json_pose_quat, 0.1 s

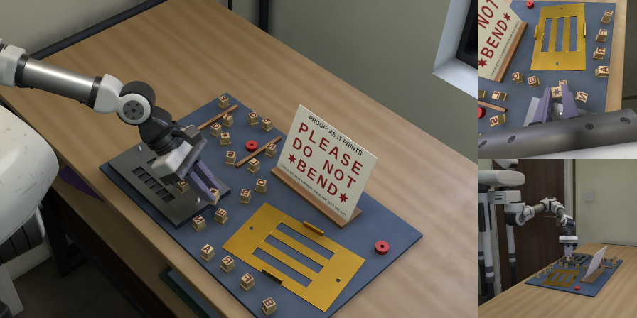R 609 -91 73, 13 -63 -77, -97 -22 2, 16. Base. Camera -46 -636 1036, 56 41 -72, 59 -81 0
{"arm": {"position": [0.609, -0.091, 0.073], "rotation": [0.219, 0.736, -0.584, 0.262], "gripper": 0.016}, "base": [0.000, 0.000, 0.000]}

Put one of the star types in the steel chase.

{"arm": {"position": [0.592, -0.037, 0.073], "rotation": [0.252, 0.654, -0.675, 0.231], "gripper": 0.000}}
